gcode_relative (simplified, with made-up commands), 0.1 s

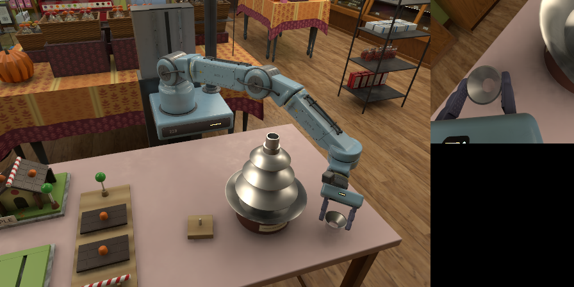R 766 266 49, 58 -58 -57, -71 -71 0, 56. Base. Camera 1188 -168 676, -78 23 -59, 29 96 0

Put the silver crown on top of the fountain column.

G91 G1 X-1.5 Y-1.6 Z22.6 A0.0 B0.0 C0.0 S46.1
